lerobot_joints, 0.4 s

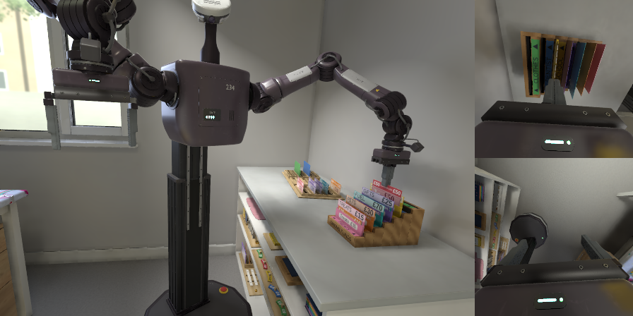R joints 18 135 -9 130 -68 40 127, 319 -383 1134, 0 0 -100, 0 -100 0, 110. L joints -44 133 8 84 -48 33 90, 492 487 974, -1 0 -100, -47 -88 0, 0. Torso joints 762. Base. Camera 820 -428 1198, -79 59 -19, 59 81 4
{"right_j1.pos": 17.8, "right_j2.pos": 135.3, "right_j3.pos": -8.8, "right_j4.pos": 130.1, "right_j5.pos": -68.1, "right_j6.pos": 40.2, "right_j7.pos": 127.3, "right_grip.pos": 100, "left_j1.pos": -44.2, "left_j2.pos": 133.2, "left_j3.pos": 8.2, "left_j4.pos": 84.4, "left_j5.pos": -48.2, "left_j6.pos": 33.4, "left_j7.pos": 89.9, "left_grip.pos": 0, "t1.pos": 761.5, "forward.pos": 0.0, "left.pos": 0.0, "turn_left.pos": 0.0}

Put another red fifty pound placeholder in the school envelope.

{"right_j1.pos": 17.8, "right_j2.pos": 135.3, "right_j3.pos": -8.8, "right_j4.pos": 130.2, "right_j5.pos": -68.1, "right_j6.pos": 40.2, "right_j7.pos": 127.3, "right_grip.pos": 100, "left_j1.pos": -45.7, "left_j2.pos": 133.3, "left_j3.pos": 8.7, "left_j4.pos": 84.3, "left_j5.pos": -47.6, "left_j6.pos": 32.4, "left_j7.pos": 90.6, "left_grip.pos": 0, "t1.pos": 761.5, "forward.pos": 0.0, "left.pos": 0.0, "turn_left.pos": 0.0}
